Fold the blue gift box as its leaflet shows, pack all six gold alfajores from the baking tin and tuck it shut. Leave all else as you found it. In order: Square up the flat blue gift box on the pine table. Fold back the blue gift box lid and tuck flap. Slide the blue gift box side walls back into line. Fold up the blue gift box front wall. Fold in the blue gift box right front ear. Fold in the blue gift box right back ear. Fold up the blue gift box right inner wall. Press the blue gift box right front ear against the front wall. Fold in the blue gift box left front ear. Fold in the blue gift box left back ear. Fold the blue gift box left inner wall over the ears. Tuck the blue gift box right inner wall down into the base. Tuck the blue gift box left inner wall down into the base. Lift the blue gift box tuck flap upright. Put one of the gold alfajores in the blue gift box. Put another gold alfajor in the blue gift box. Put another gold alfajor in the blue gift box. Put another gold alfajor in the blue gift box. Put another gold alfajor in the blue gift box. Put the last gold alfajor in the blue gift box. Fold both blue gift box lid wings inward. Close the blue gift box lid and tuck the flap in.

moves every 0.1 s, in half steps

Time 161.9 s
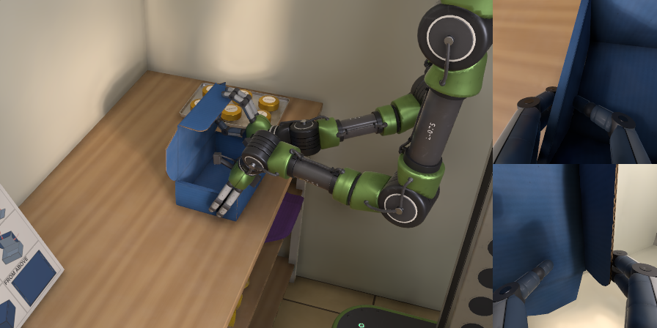C536 R494722627417455532542411484068t500459645i512544647m488544647e629706621 L494764576450586492520520596002t500504638i512486648m488485648e592706519

Ri500494499m500494500
R505506496500498500500
Ri500493499m500493499
Rm500493500
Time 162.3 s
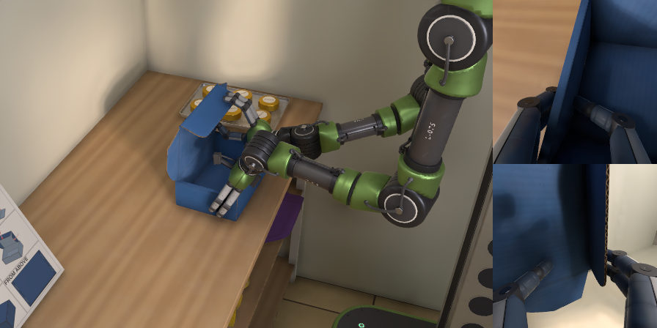C536 R494724626417455531543411484067t500458645i512542646m488543647e629706621 L494764576450586492520520596002t500504638i512486648m488485648e592706519

Ri500493500 Lt500489495m500520492
Rm500493500
hold
Ri500494500
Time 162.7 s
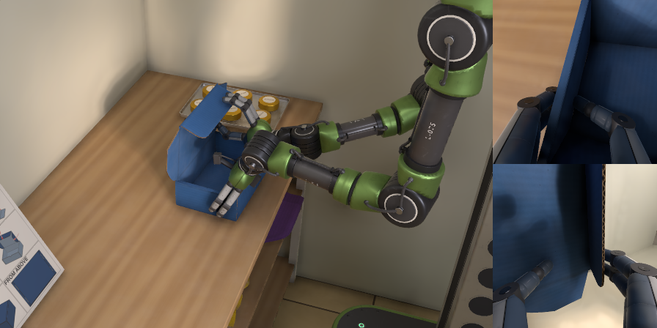C536 R494724626416455531543411485065t500458645i512540647m488541647e629706621 L494764576450586492520520596002t500504638i512486648m488485648e592706519

hold
R518498494499500496500t500493501i500502500m500502500 Lt500493497i500509497m500512495
R554486482495502486500t500491501i500506500m500505500 L502500499t500499499i500502499m500502499
R590476473491504474500i500507500m500507500 L502488499503500498500t500501500i500499500m500499500
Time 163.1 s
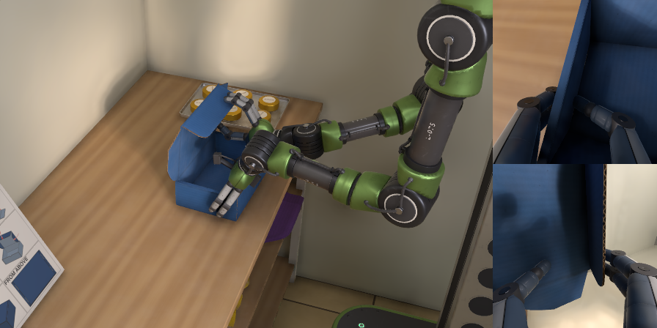C536 R497723625415457532540410485072t500454646i512543647m488543647e632706621 L494764576450586492520520596003t500505638i512485648m488484648e592706519

R609470472488506464500t500496500i500506500m500506500 L500466497508502494500t500503501i500498500m500498500
R606470479484508457500i500504499m500504499 L498434494514506489500t500503501i500497500m500497500
R592474494479512451500i500503499m500503499 L497402490520510483500t500508502i500492499m500493499
R576482509472518446500i500501500m500501500 L498390477521516485500t500524505i500484499m500484499
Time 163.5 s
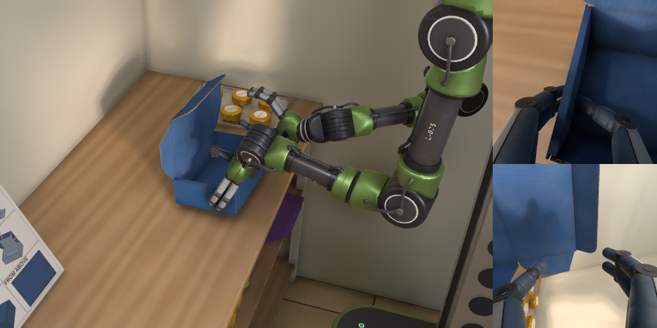C536 R514719622410481539518402492082t500450646i512549646m488549647e648704627 L494755575455589500524512596010t500509639i512482648m488481648e592706519

R564488522464522442500 L501396457515524494500t500533506i500479499m500479499
R555494531456524443500 L503412433505532506500t500531504i500478499m500478499
R553498538448528449500 L505428416495536521500t500518502m500486499
R546504543444532457500 L507438405493540530500
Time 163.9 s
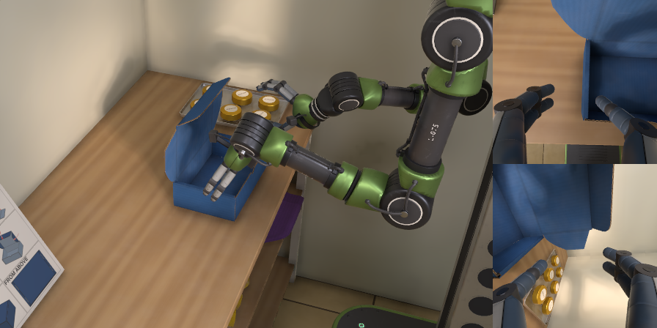C536 R523719627416521551486402516083t500450646i512549647m488549647e649704627 L494739566455589512539508592066t500542645i512460647m488459647e593706517

R534510549439536465500 L508442400492542536500
R519516553440540472500 L508452410492538533500t500501500
R506522558441546477500 L504468442t500501500
R497530560441548481500
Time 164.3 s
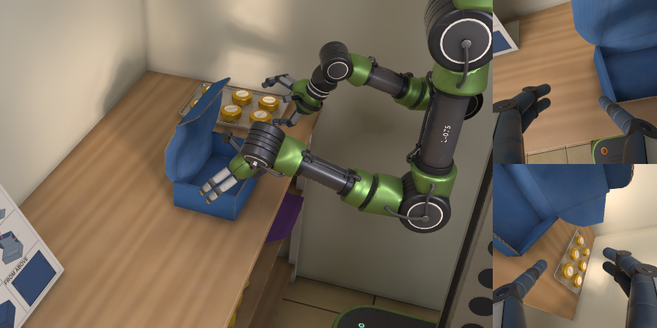C536 R528723636435553554477418552083t500450646i512549647m488549647e642705622 L495730552443580520555519581071t500544645i512456647m488456646e599706516

R495534561442550486500
R499536563441550491500 L502500499498502501500
R505538561442550498500
R508540561444552504500 L504498499
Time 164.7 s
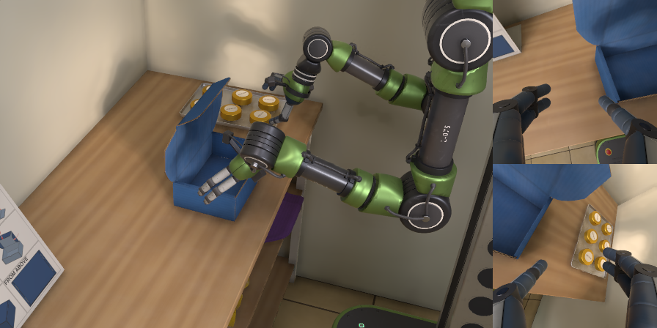C536 R527730647454575548492443582083t500450646i512549647m488549647e632706621 L494730551442579520557521580071t500545645i512456647m488456646e599706516

R505542561450554512500
R502542563456556518500
R496542562461558524500
R489538563467562529500
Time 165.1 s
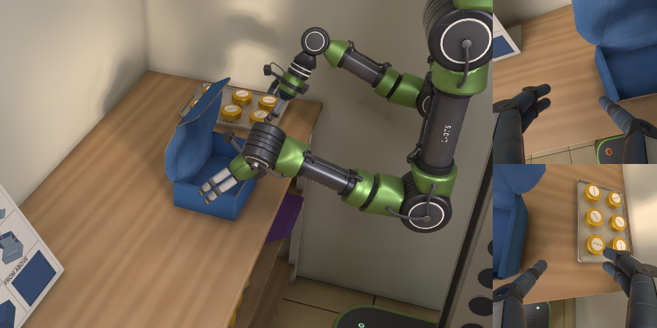C536 R528737657461584539525469592083t500450646i512549647m488549647e632706621 L495730551442579520557521580071t500545645i512456647m488456646e599706516

R482534563472564533500
R480530567476564535500
R482528573482560533500
R490524584489556528500
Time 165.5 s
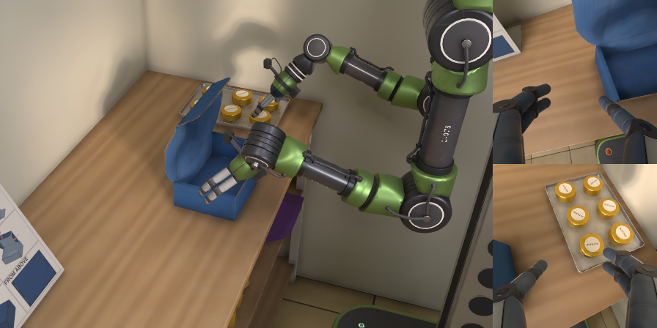C536 R524743668460583540561491579083t500450646i512549647m488549647e633706620 L495730551442579520557521580071t500545645i512456647m488456646e599706516

R504522599493550520500
R516520613496546511500
R529518623498540504500
R533518625498536501500
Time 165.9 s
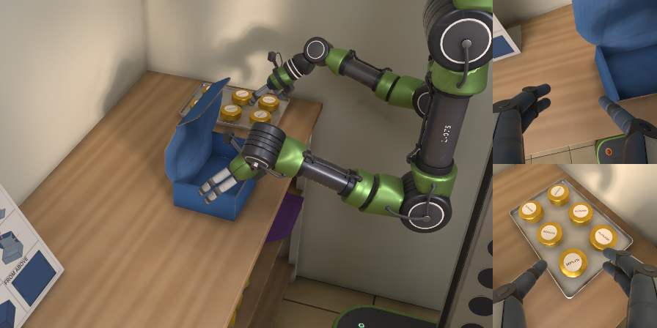C536 R526747687466581547581500559083t500450646i512549647m488549647e630706622 L495730551442579520557521580071t500545645i512456647m488456646e599706516

R533522615499530498500
R523526598499524498500
R513534575
R505532551502508499500
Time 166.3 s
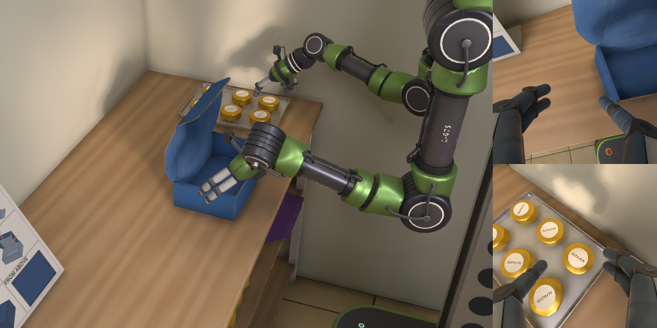C536 R530751704473582550589500546083t500450646i512549647m488549647e625706627 L495730551442579520557521580071t500545645i512456647m488456646e599706516

R501522529
hold
hold
hold
hold
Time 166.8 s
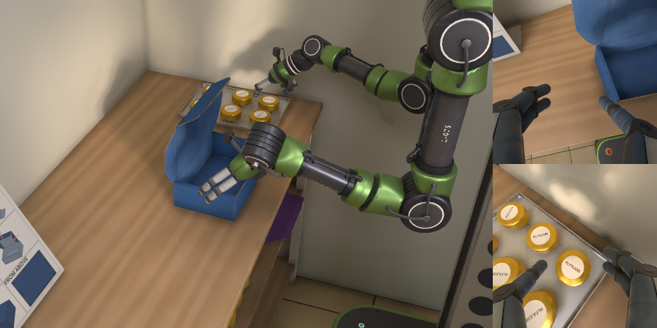C536 R530754708474582551589500545083t500450646i512549647m488549647e623705628 L495730551442579520557521580071t500545645i512456647m488456646e599706516

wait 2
R500498497 L505498496
L506496495
R500496497
hold
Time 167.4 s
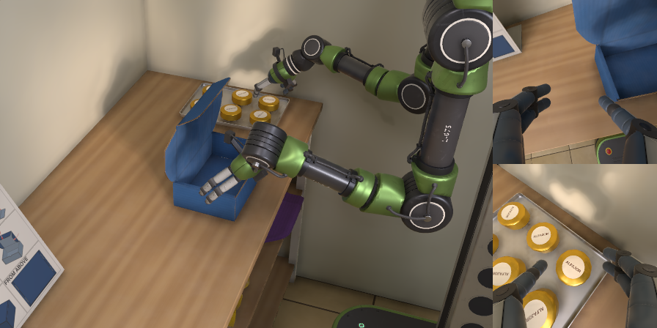C536 R530754708474582551589500545083t500450646i512549647m488549647e623705628 L495729550442579520557521580071t500545645i512456647m488456646e600706516

hold
hold
R496534495500498500500t500503500i500496500m500497500
R492564493500496500500t500511500i500488500m500489500
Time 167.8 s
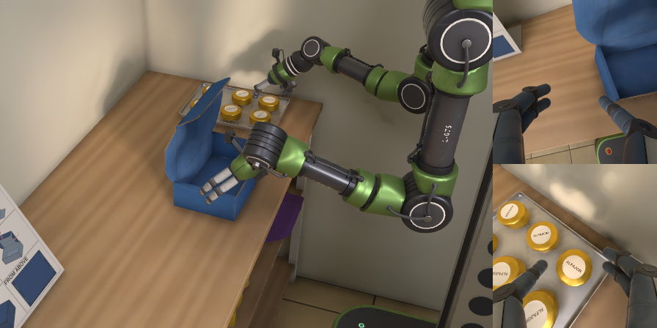C536 R529757708474582551589500545080t500451646i512548647m488548647e623705628 L495729550442579520557521580071t500545645i512456647m488456646e600706516

R495562494m500489500
R498534497t500511500i500488500m500489500
R502510499501498502500t500502500i500498500m500499500
Rt500506499i500495499m500495499
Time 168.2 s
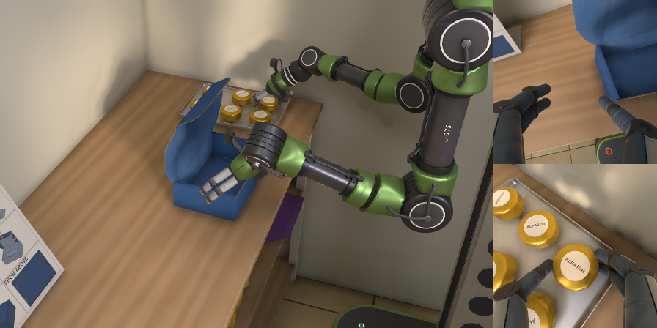C536 R528763707473582551588500547060t500460646i512537647m488539647e622705629 L495729550442579520557521580071t500545645i512456647m488456646e600706516

Rt500509498i500494499m500492499
R502496499t500511498i500492499m500490499
R500476497t500512498i500492499m500489499
R498454494i500491499m500488498
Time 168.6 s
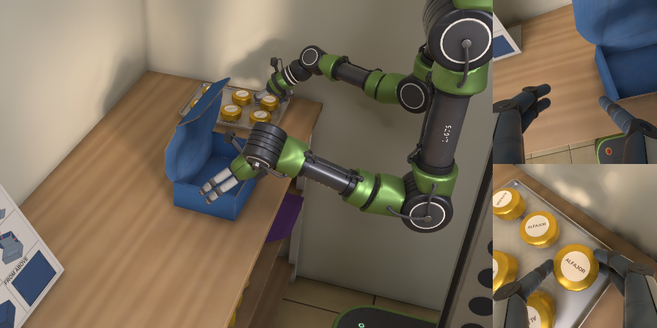C536 R529761707473582551588500547057t500463645i512535646m488538647e622705629 L495729550442579520557521580071t500545645i512456647m488456646e600706516

R495432479500494500500
R490422456500490500500i500492499
R481432424501482502500
R474448395501476502500
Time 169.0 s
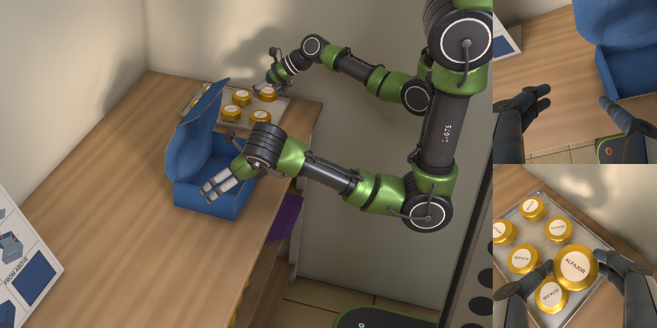C536 R526750699469581549585500553056t500463645i512534646m488538646e625706626 L495729550442579520557521580071t500545645i512456647m488456646e600706516

R470464378502470503500
R467472371502468503500
R469476367502466503500
R473478366502466503500
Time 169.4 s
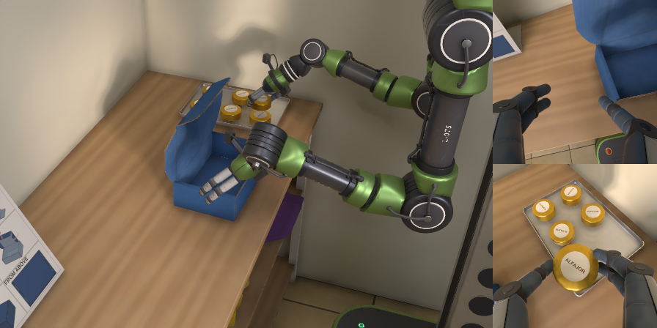C536 R520745677460580544573500568056t500463645i512534646m488538646e630706622 L495729550442579520557521580071t500545645i512456647m488456646e600706516

R479480364502464503500
R483482363502462503500
R483484363502460503500
R482486364501462504500
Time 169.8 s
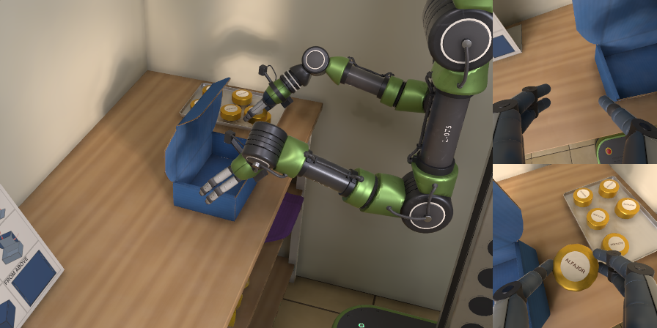C536 R516742653450579536557499582056t500463645i512534646m488538646e635706619 L495729550442579520557521580071t500545645i512456647m488456646e600706516

R476488366501464504500
R467492368501468504500
R455496372501472504500
R445502379500476503500
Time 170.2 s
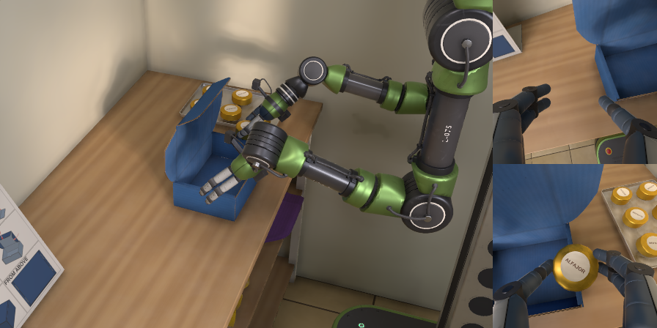C536 R510741631442577527541499591056t500463645i512534646m488538646e636706620 L495729550442579520557521580071t500545645i512456647m488456646e600706516

R432516401498482501500
R421532427497486500500
R415556459496492495500
R418576483496494491500
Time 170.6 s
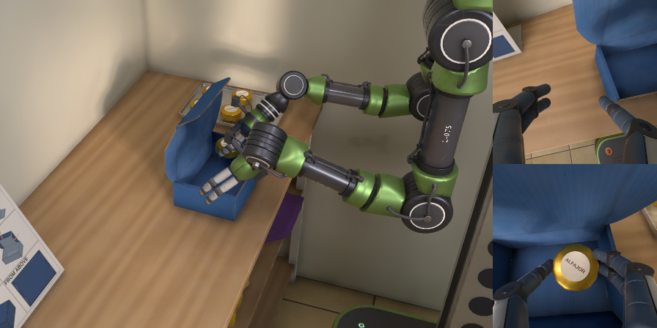C536 R497748619442578522535500594056t500463645i512534646m488538646e624706621 L495729550442579520557521580071t500545645i512456647m488456646e600706516

R439586498494498489500
R462584506496500491500
R484566505497500492500
R497544502498500497500
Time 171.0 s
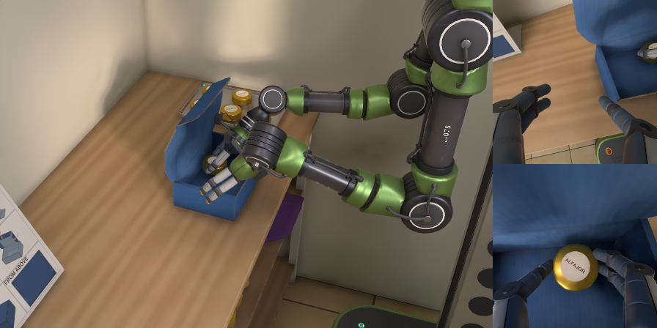C536 R490761619446582520534500594056t500463645i512534646m488538646e612704622 L495729550442579520557521580071t500545645i512456647m488456646e600706516

hold
R503508500
hold
hold
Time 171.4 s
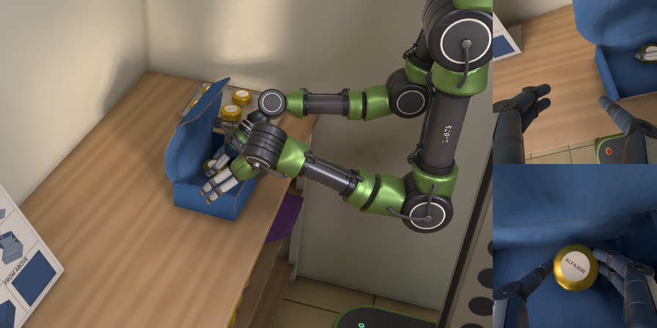C536 R490763619446582519534500594056t500463645i512534646m488538646e611704622 L495729550442579520557521580071t500545645i512456647m488456646e600706516

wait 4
R503498500
hold
hold
R501496502t500506499i500496499m500494499
R501490502t500499500i500499500m500499500
R504470499502500503500t500498500i500502500m500501500
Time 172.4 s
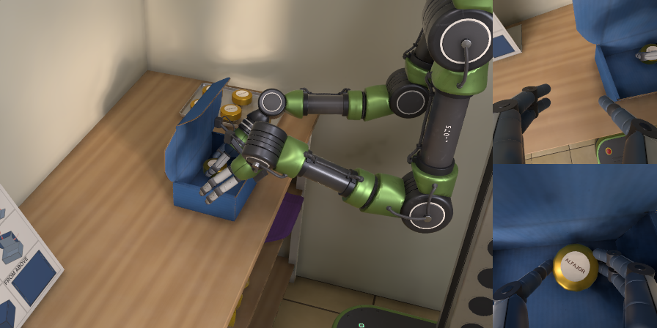C536 R490763619446582519534500594057t500462645i512535646m488538646e612704622 L495729550442579520557521580071t500545645i512456647m488456646e600706516

R510446497502500506500t500497500i500503500m500503500
R530422493503500510500t500497500i500504500m500504500
R551408492503500510500t500493500i500510500m500508500
R573410501504502509500t500490500i500512500m500509500
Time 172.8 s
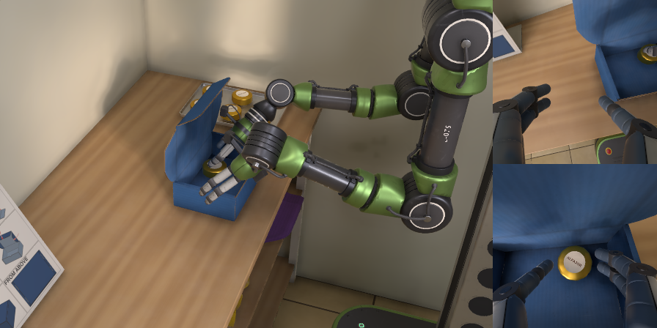C536 R494752619442579521534500594065t500458645i512539646m488542647e618705621 L495729550442579520557521580071t500545645i512456647m488456646e600706516

R585424517503506508500t500492500
R584450550502512503500
R575472581501520502500
R562488608500526500500
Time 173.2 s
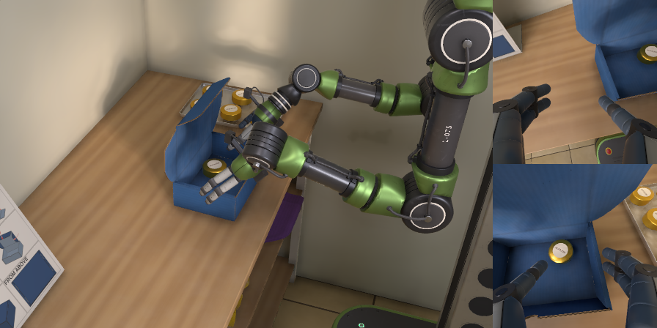C536 R507742625441577525539500592081t500450645i512548646m488549646e633706621 L495729550442579520557521580071t500545645i512456647m488456646e600706516

R552496621499530498500
R539502627498534497500
R527506631499538496500
R514510634499544496500
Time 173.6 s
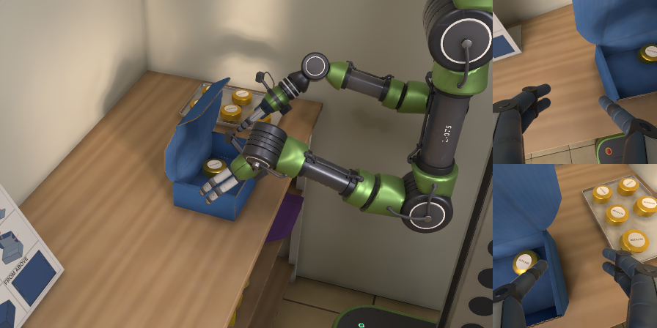C536 R515742647448578534556501583081t500450645i512549646m488549646e636706620 L495729550442579520557521580071t500545645i512456647m488456646e600706516

R504512636499548496500
R495514638498548497500
R491514639498548497500
R486514640499546498500
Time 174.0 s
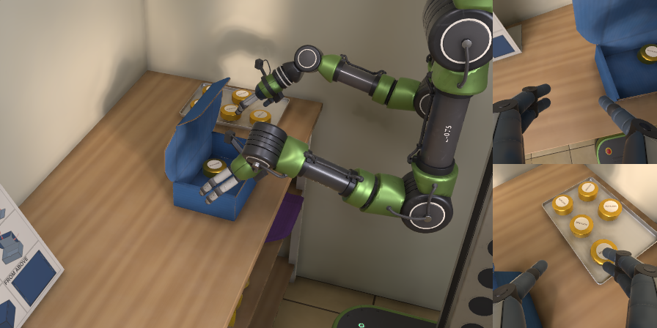C536 R515744670461580545576501565081t500450645i512549646m488549646e629706622 L495729550442579520557521580071t500545645i512456647m488456646e600706516

R482514637499544498500
R479516637499542498500
R478516635499540498500
R477518631499538498500
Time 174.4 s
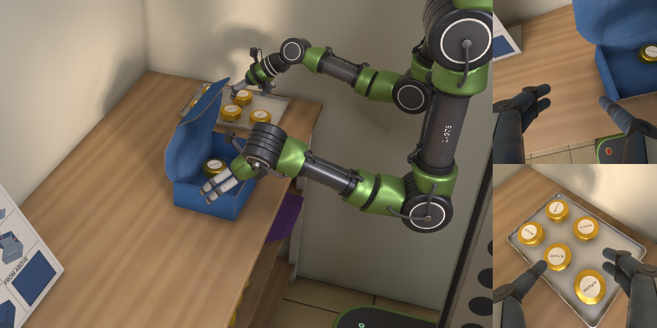C536 R512747694474581552590500544081t500450645i512549646m488549646e617705629 L495729550442579520557521580071t500545645i512456647m488456646e600706516

R479522623499534498500
R480530601499526498500
R484536579
R490528547500508500500
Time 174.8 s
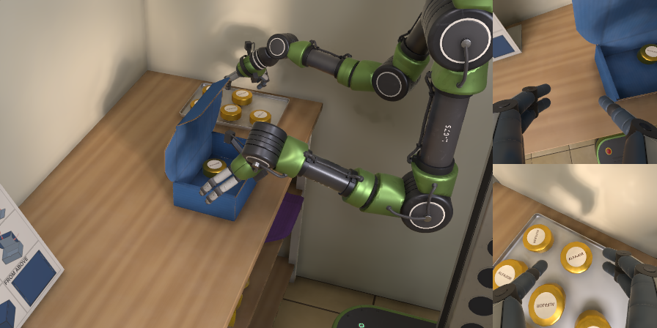C536 R508752712484582555596500529081t500450645i512549646m488549646e606701638 L495729550442579520557521580071t500545645i512456647m488456646e600706516

R495514524
hold
hold
hold
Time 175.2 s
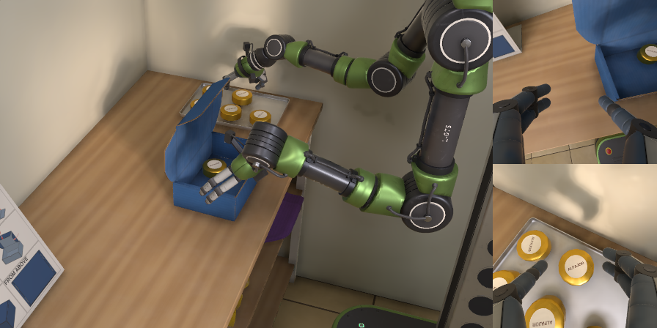C536 R508754715484582555596500528081t500450645i512549646m488549646e604700640 L495729550442579520557521580071t500545645i512456647m488456646e600706516

hold
hold
R502534499t500509500i500491500m500491500
R500562500t500513500i500487500m500488500
R502560499m500488500
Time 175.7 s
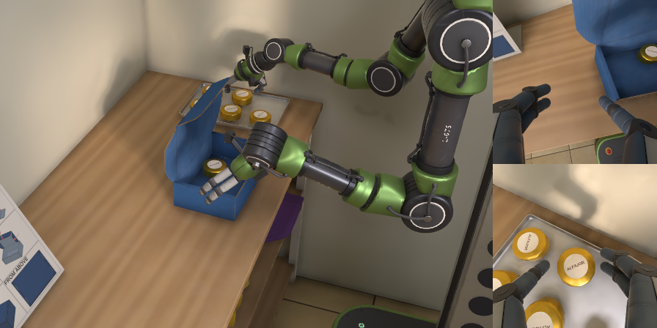C536 R508759715484582555596500528069t500456645i512543646m488543646e603700640 L495729550442579520557521580071t500545645i512456647m488456646e600706516

R501532502t500502500i500498500m500498500
Rt500505500i500496500m500495500
Rt500509499i500494500m500492500
Rt500512498i500491499m500490499
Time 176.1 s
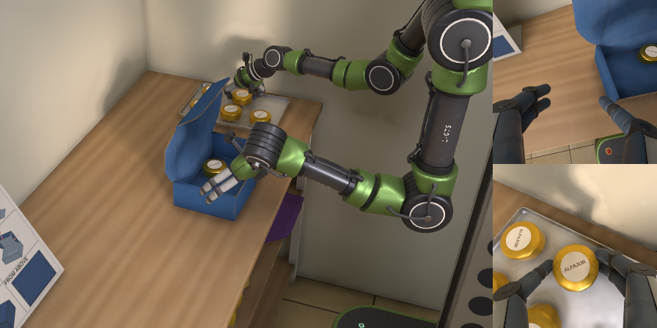C536 R508763716484582555596500528058t500462645i512536646m488539647e603699641 L495729550442579520557521580071t500545645i512456647m488456646e600706516

R502496499
R500476497t500512498i500492499m500488498
R502454493500498500500
R505432476501494502500
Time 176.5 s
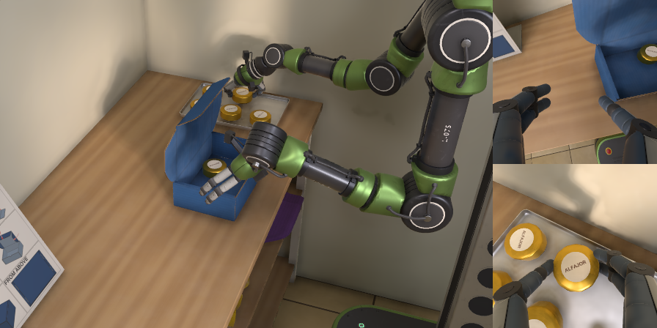C536 R508760715484582555596500528056t500464645i512535646m488538647e603700641 L495729550442579520557521580071t500545645i512456647m488456646e600706516

R510422453501488502500
R518434420503480500500
R522452392503474500500
R524468375503468500500
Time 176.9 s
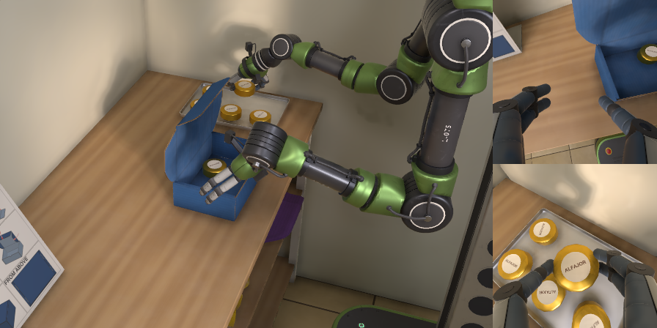C536 R510749704478581554593500537056t500464645i512535646m488538647e611703634 L495729550442579520557521580071t500545645i512456647m488456646e600706516

R526474367503466500500
R526478364501464502500
R525480362502462503500
R521482363502460503500
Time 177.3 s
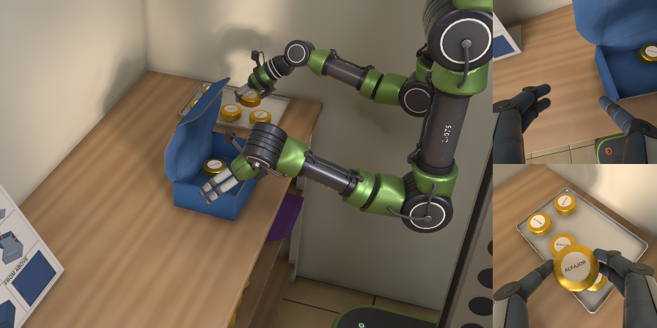C536 R513745681467580550583500555056t500464645i512535646m488538647e624706625 L495729550442579520557521580071t500545645i512456647m488456646e600706516

R517482361502456503500
R512484362502454503500
R508484360502452503500
R501488363502454503500
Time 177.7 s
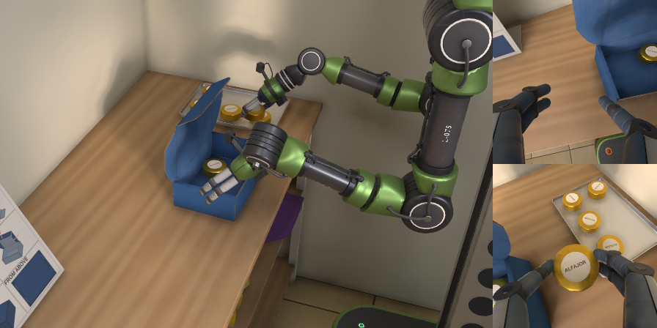C536 R515742658454579541566500575056t500464645i512535646m488538647e634706620 L495729550442579520557521580071t500545645i512456647m488456646e600706516

R491490363502458503500
R477492365500466503500
R466496366500472503500
R455496369500478503500
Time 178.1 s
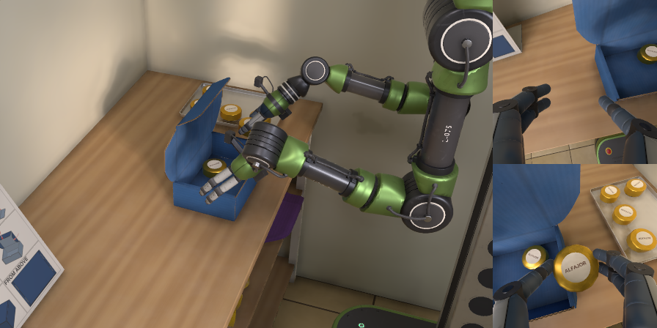C536 R512741635445577531549500587056t500464645i512534646m488538647e637706620 L495729550442579520557521580071t500545645i512456647m488456646e600706516

R450498368498480501500
R448498369498482501500
R446500373498484501500
R440510388498486501500
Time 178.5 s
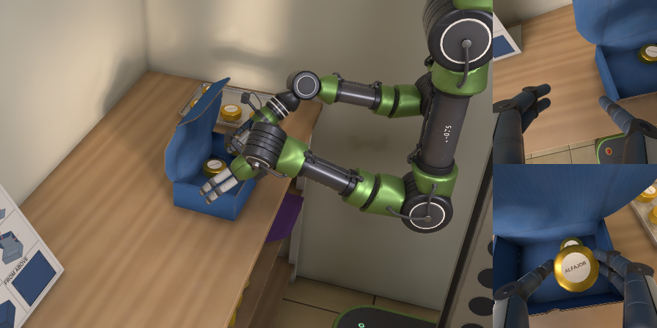C536 R503741613442577526540500592056t500464645i512534646m488538647e629706621 L495729550442579520557521580071t500545645i512456647m488456646e600706516

R431522407499488498500
R422544441498490497500
R416564470497494492500
R430584492496498491500
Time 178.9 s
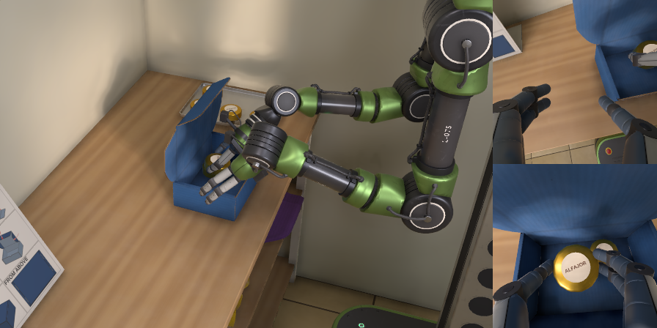C536 R490748600442578522534499594056t500464645i512534646m488538647e614704618 L495729550442579520557521580071t500545645i512456647m488456646e600706516

R450592502494500489500
R476578505
R491556504496500495500
R500530503
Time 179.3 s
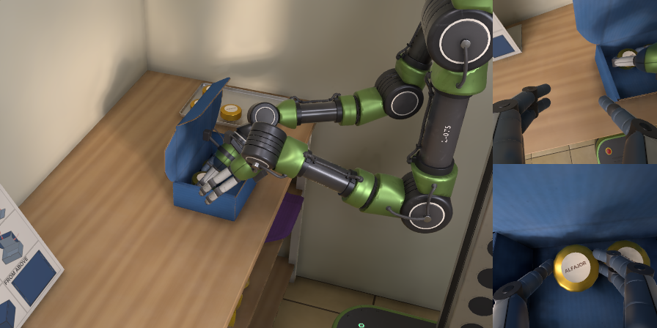C536 R483761600446582520534500594056t500464645i512534646m488538646e604702617 L495729550442579520557521580071t500545645i512456647m488456646e600706516

hold
hold
hold
R503498500t500508499i500495499m500491499
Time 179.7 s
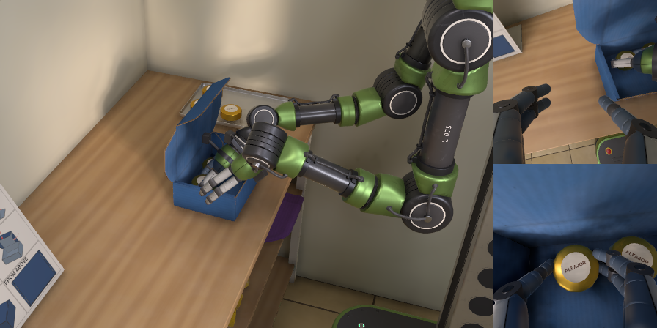C536 R483763600446582520534500594056t500464645i512534646m488538646e604702617 L495729550442579520557521580071t500545645i512456647m488456646e600706516

R503492500t500503500i500498500m500497500
R507472500501500504500t500499500i500501500m500501500
R512446499503500508500t500498500i500502500m500502500
R529420496504500509500t500497500i500504500m500503500
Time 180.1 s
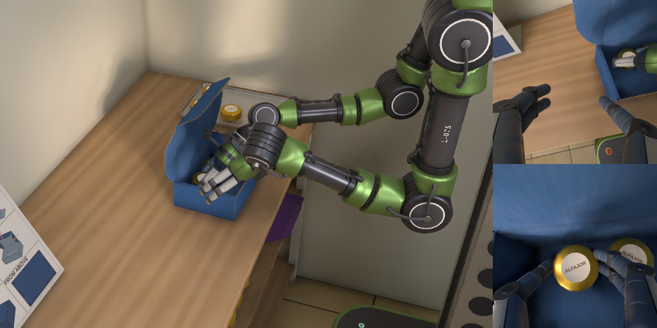C536 R484760600445581520534500594059t500462645i512536647m488540647e606703618 L495729550442579520557521580071t500545645i512456647m488456646e600706516

R550404493503500510500t500496500i500505500m500504500
R571410502503500510500t500489500i500513500m500511500
R583424518503502508500m500508500
R581450552502506503500t500492500
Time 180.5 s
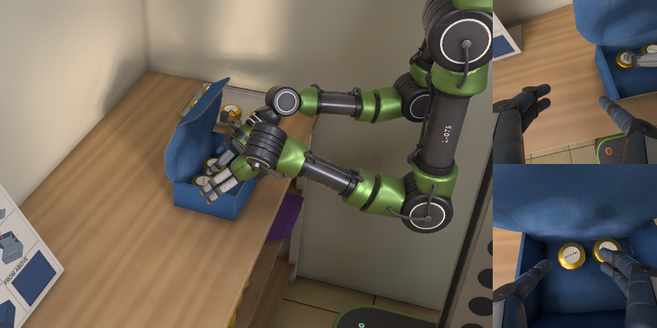C536 R494745601440577521534500594076t500453645i512545647m488548647e618705619 L495729550442579520557521580071t500545645i512456647m488456646e600706516

R573472585500508500500
R562488611500510497500
R559494623499510496500
R557498627499512496500
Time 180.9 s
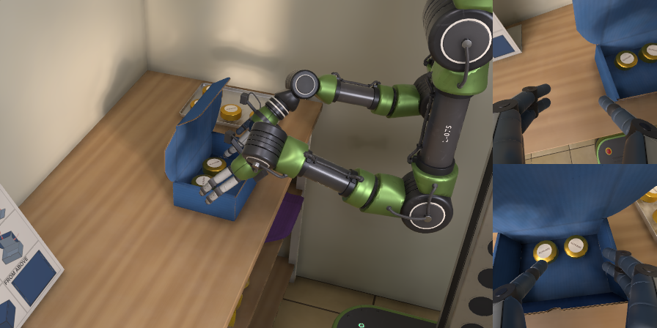C536 R505741617442578524539500592082t500450645i512549647m488549647e630706621 L495729550442579520557521580071t500545645i512456647m488456646e600706516

R555498628499512496500
R551500629499516496500
R545502631498518494500
R536506633497524492500
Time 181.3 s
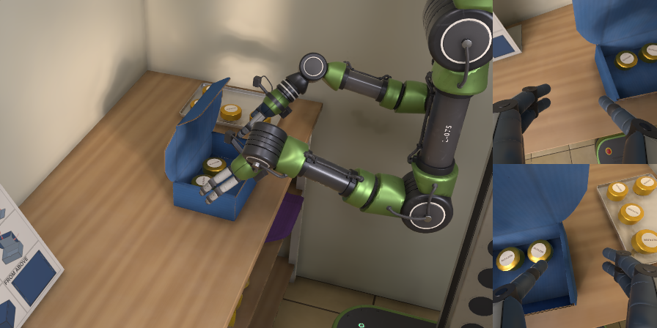C536 R514741639446580527546500589082t500450645i512549647m488549647e635706620 L495729550442579520557521580071t500545645i512456647m488456646e600706516

R527510634494530489500
R521512633493534488500
R519514633493538488500
R520522622489546486500
